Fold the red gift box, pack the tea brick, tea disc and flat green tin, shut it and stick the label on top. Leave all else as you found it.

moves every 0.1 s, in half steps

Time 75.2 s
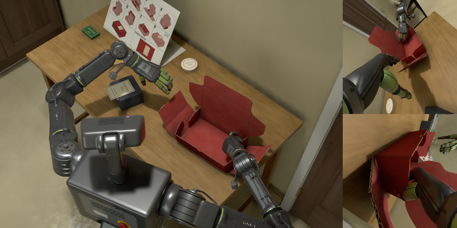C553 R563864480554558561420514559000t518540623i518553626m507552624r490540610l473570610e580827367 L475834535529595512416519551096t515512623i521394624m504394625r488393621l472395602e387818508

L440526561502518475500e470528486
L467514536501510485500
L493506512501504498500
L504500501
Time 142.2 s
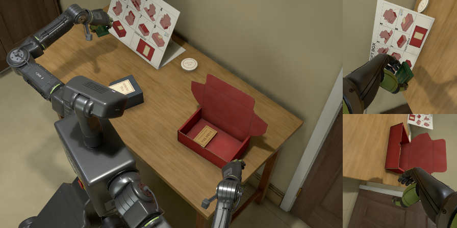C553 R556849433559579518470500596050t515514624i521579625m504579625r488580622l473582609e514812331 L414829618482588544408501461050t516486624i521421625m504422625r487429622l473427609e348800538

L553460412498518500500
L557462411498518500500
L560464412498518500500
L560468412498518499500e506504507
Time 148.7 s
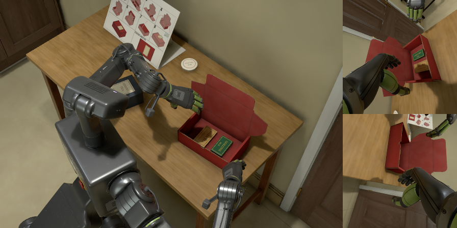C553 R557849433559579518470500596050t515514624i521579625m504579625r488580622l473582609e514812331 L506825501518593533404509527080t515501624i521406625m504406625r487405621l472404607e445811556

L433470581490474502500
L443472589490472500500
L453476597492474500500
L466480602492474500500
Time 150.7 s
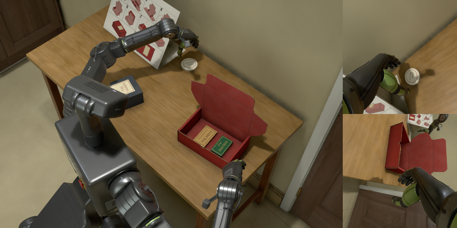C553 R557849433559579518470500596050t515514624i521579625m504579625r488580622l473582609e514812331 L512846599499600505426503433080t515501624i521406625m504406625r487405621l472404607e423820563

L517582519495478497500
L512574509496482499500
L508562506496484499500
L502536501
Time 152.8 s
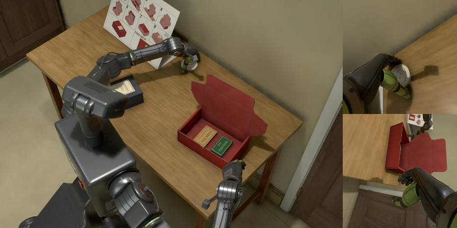C553 R557849433559579518470500596050t515514624i521579625m504579625r488580622l473582609e514812331 L516872602501600501437502422096t515512623i521395624m504394625r487393621l472396602e427830559

L498502500t500486501i500517501m500512500r500513500l501509504
L498498500m500513500
Lt500486501i500514500r500512500l500507504
Li500506500m500513500r500512500l500508503
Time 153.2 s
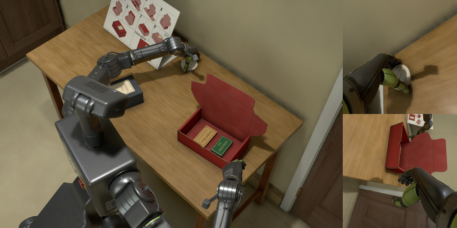C553 R557849433559579518470500596050t515514624i521579625m504579625r488580622l473582609e514812331 L516872602500600501437501422078t515500626i521410625m504405625r487407621l472404607e428830559

L497498497t500507499i500501501m500513501r500511500l500511503
Lt500505500i500503501m500499501r500505500l500506502
L498496499t500492502i500506500m500497500
L498482500t501478502i500514499m500502500r500503500l500502500
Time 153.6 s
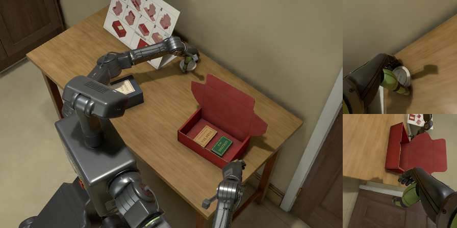C553 R557849433559579518470500596050t515514624i521579625m504579625r488580622l473582609e514812331 L516872602500600500437500422075t515501626i521415626m504409625r487414622l472412609e428830559

L500462500t501478501i500513499m500506499r500503500e499478506
L500450500
L498452500i499513499r501504500l500501500
L498470499t499482500
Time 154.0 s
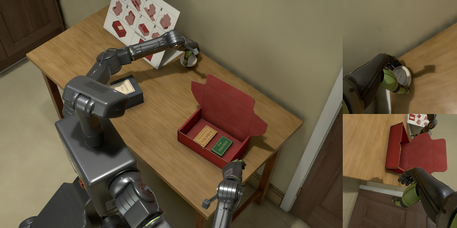C553 R557849433559579518470500596050t515514624i521579625m504579625r488580622l473582609e514812331 L516862602500600500437500422071t516500626i521416625m504411625r487415622l473415609e428826561

Lt499481500r501504500
hold
hold
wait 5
L470484468500514500500
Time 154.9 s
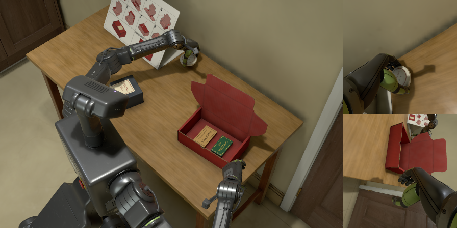C553 R557849433559579518470500596050t515514624i521579625m504579625r488580622l473582609e514812331 L516862602500600500437500422071t515500625i521416625m504412625r488415622l473415609e428825561

L444470435500526500500
L434464421500530500500
L439464416498532500500
L443466415498532500500
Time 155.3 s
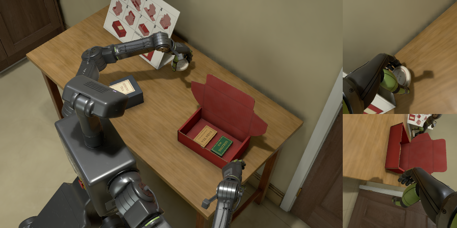C553 R557849433559579518470500596050t515514624i521579625m504579625r488580622l473582609e514812331 L504856586500600501422501437071t515500625i521416625m504412625r488415622l473415609e410824564

L447466414498530500500
L451466411496530501500
L455466410496532501500
L458466407498532500500
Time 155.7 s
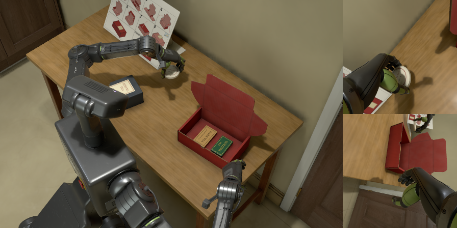C553 R557849433559579518470500596050t515514624i521579625m504579625r488580622l473582609e514812331 L493849567500600500410501457071t515500625i521416625m504412625r488415622l473415609e398820564

L463466404498532500500e467478499
L469468402499532502500e486480501
L475470401499530502500
L485472399498530500500
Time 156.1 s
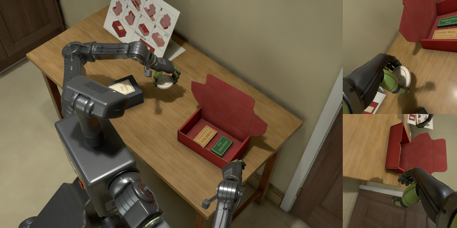C553 R557849433559579518470500596050t515514624i521579625m504579625r488580622l473582609e514813331 L487843546500600501402500479071t515500625i521416625m504412625r488415622l473415609e394817564

L493472397498532500500
L505476398498532500500
L516478400500532500500
L529484403500532500500
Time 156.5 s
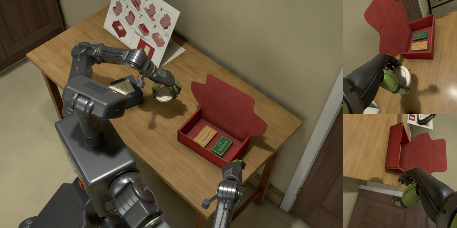C553 R557849433559579518470500596050t515514624i521579625m504579625r488580622l473582609e514812331 L487838526500600500400500500071t515500625i521416625m504412625r488415622l473415609e406818565

L542490406498530500500
L556496413498530500500
L566498421500532500500
L574504431500532500500
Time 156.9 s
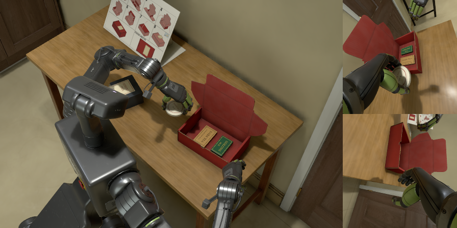C553 R557849433559579518471500596050t515514624i521579625m504579625r488580622l473582609e514812331 L499837504499600500404499527071t515500625i521416625m504412625r488415622l473415609e430821561

L581510440500530498500
L585516450500530498500
L589520459500530498500
L589526467498530499500
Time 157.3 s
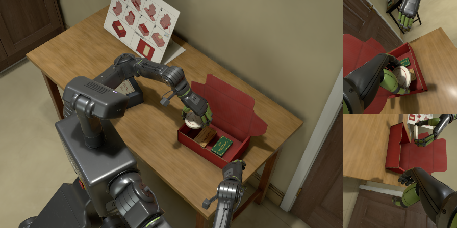C553 R557849433559579518471500596050t515514624i521579625m504579625r488580622l473582609e514812331 L519840493499600501412499548071t515500625i521416625m504412625r488415622l473415609e449824552

L585536476498528499500
L563554488499522496500t498481500m501504500
L536568498499514496500e508528482
L517574504
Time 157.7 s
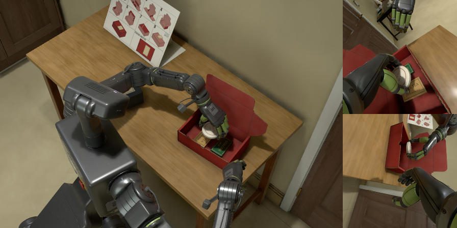C553 R557849433559579518470500596050t515514624i521579625m504579625r488580622l473582609e514812331 L533852489499600500422499563071t514500625i521416625m504412625r488415622l473415609e457828545

L506570507
L499556506t501481501r500504499
L499536504
L498526500
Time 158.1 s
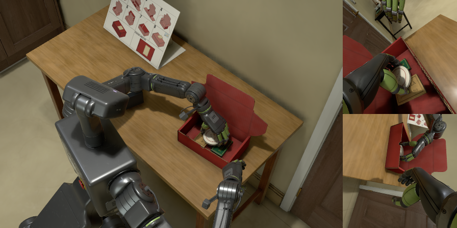C553 R557849433559579518470500596050t515514624i521579625m504579625r488580622l473582609e514812331 L535864490500600500422500563071t514500625i521416625m504412625r487415621l473415609e454834544

L496520501
L496510501
hold
L498498500
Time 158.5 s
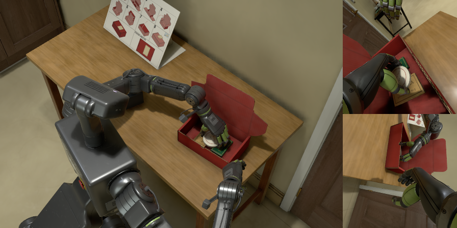C553 R557849433559579518471500596050t515514624i521579625m504579625r488580622l473582609e514812331 L534867490500600500422500563071t514500625i521416625m504412625r487415621l473415609e454836543

Lt502480501m500503500r500504500
hold
hold
L496498501
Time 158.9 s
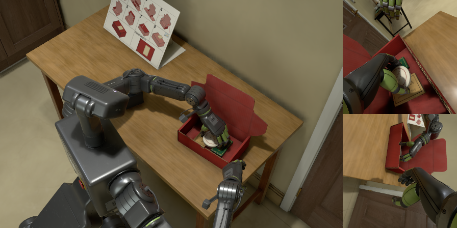C553 R557849433559579518470500596050t515514624i521579625m504579625r488580622l473582609e514812331 L535867490500600500422500563071t515500625i521416625m504412625r487415621l473415609e454836543

L497498503
hold
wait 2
Lt500490501i500506500m500502500r500502500
Lt499500500i500501500m500501500r500500501
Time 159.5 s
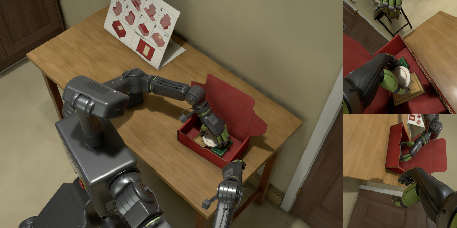C553 R557849433559579518470500596050t515514624i521579625m504579625r488580622l473582609e514812331 L534867490500600500422500563072t515500625i521416625m504412625r487415621l473415609e453836544

Lt500502500i500498500m500498500r500498500l500498500
L500496500t500504500i500496500m500495500r500496500
Lt501508499i500484500m500485500r500484500l500487496
Lt500508498r500484500l500485495
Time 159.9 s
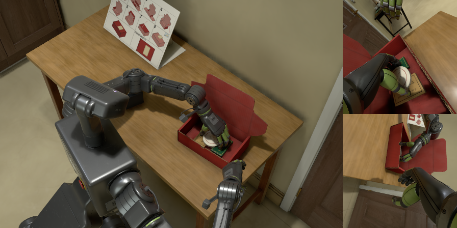C553 R557849433559579518470500596050t515514624i521579625m504579625r488580622l473582609e514812331 L535867490500600500422500563083t515506625i521409626m504405625r487409622l473411609e454836543

L499496502i500491500m500492500r501489500
L499494502t499500500i500496500l499494498
L499482502t500498501
L498464500t500498501
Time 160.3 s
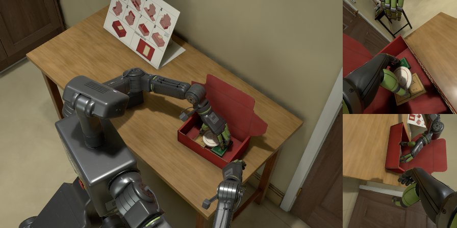C553 R557849433559579518470500596050t515514624i521579625m504579625r488580622l473582609e514812331 L535864490500600500422500563096t515509624i521398625m504397625r488398622l472400604e454835544

L495444497
L493432496
L493426496
L493428496
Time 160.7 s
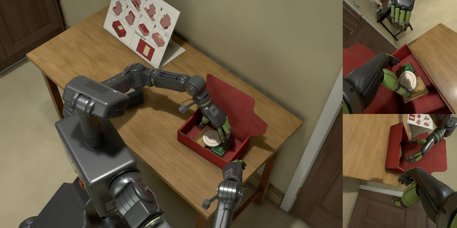C553 R557849433559579518470500596050t515514624i521579625m504579625r488580622l473582609e514812331 L534850489500600500422500563096t515509624i521398625m504397625r488398622l472400604e457829544

L493454497
hold
hold
L499498502
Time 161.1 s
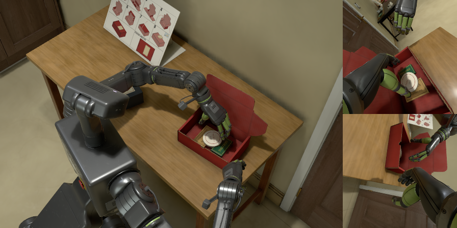C553 R557849433559579518470500596050t515514624i521579625m504579625r488580622l473582609e514812331 L534847489500600500422500563096t515509624i521398625m504397625r488398622l472400604e458826544

hold
R498490500e500492500 L498490500e502484501
R498476500e500478500 L498476500e500472502
R498460500e500464500 L496460501e502462500
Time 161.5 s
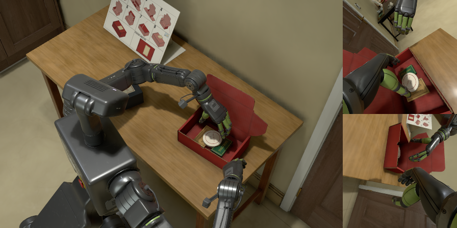C553 R557846433559579518471500596050t515514624i521579625m504579625r488580622l473582609e514810331 L534843489500600500422500563096t515508624i521398625m504397625r488398622l472400604e458823545

R496450501e500460500 L496450501e504454499
R496448501e500460500 L498448500e504454499
R496454501e500460500 L498454500e503458497
R498454500e500458500 L498456500e501458498
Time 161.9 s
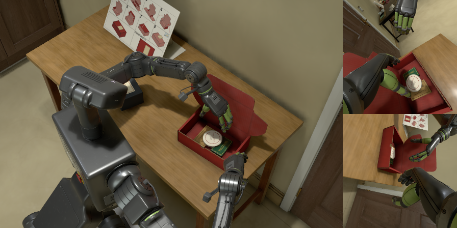C553 R557835433559579518470500596050t515514624i521579625m504579625r488580622l473582609e514801331 L534833489500600500422500563096t515508624i521398625m504397625r488398622l472400604e458813545

R498456500e500456500 L496456501e502456500
R498458500e500460500 L496458501e502460500
R496460501e500466500 L496462501e501464498
R496458501e500462500 L496458501e501460498
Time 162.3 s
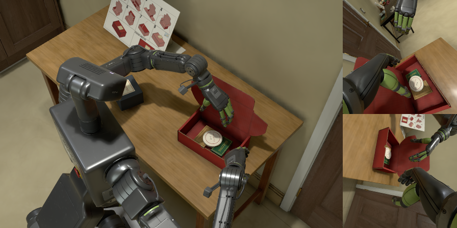C553 R557826433559579518470500596050t515514624i521579625m504579625r488580622l473582609e514792331 L534824489500600500422500563096t515508624i521398625m504397625r488398622l472400604e458805545

R498462500e500458500 L498462500e500458498
R498474500e500464500 L498474500e500468498
hold
hold
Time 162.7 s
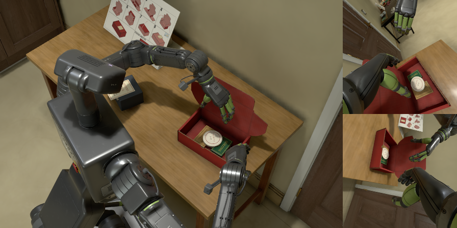C553 R557823433559579518470500596050t515514624i521579625m504579625r488580622l473582609e514785331 L534820489500600500422500563096t515508624i521398625m504397625r488398622l472400604e458798545

hold
hold
hold
B500499501
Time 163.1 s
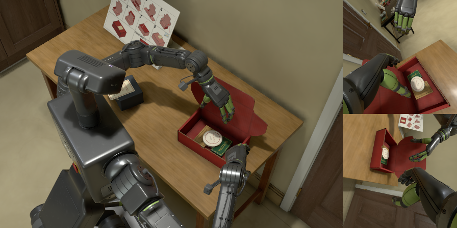C553 R557822433559579518470500596050t515514624i521579625m504579625r488580622l473582609e514785331 L534819489500600500422500563096t515508624i521398625m504397625r488398622l472400604e458798545

B499493508
B498482519
B497470532
B496460542
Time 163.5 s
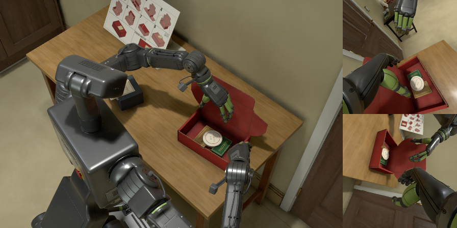C553 R560822434558579522464501593050t515514624i521579625m504579625r488580622l473582609e523785329 L533819489500600499418501557096t515508624i521398625m504397625r488398622l472400604e455798540

B495452550
B495448554
L498498500 B496448556
L497498503500500500500 B496450554
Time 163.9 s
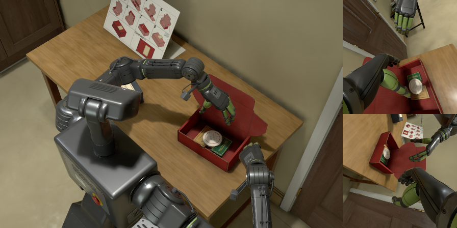C553 R569822434554579530451500587050t515514624i521579625m504579625r488580622l473582609e549785326 L534819484500600500411500545096t515508624i521398625m504397625r488398622l472400604e448798523

B496455549
B497462541
B498472530
B498484517
